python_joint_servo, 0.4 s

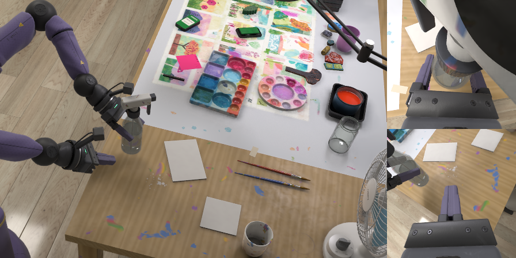R joints 136 -13 -138 76 -79 -1 -129, 476 188 171, 50 70 -51, 79 -61 -5, 0. L joints -3 113 -10 117 25 -26 94, 444 348 119, 84 10 -53, 12 -99 0, 55. Torso joints 257. Camera 928 -464 1180, -24 63 -74, 86 49 13
right.servo_j([2.371, -0.229, -2.415, 1.325, -1.372, -0.019, -2.247])
right.gripper.move(0.000)
left.servo_j([-0.061, 1.977, -0.171, 2.038, 0.428, -0.462, 1.633])
left.gripper.move(0.055)
torso.move(0.257)

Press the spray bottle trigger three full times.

right.servo_j([2.364, -0.255, -2.436, 1.296, -1.366, -0.048, -2.248])
right.gripper.move(0.001)
left.servo_j([-0.023, 2.007, -0.262, 1.947, 0.391, -0.081, 1.515])
left.gripper.move(0.046)
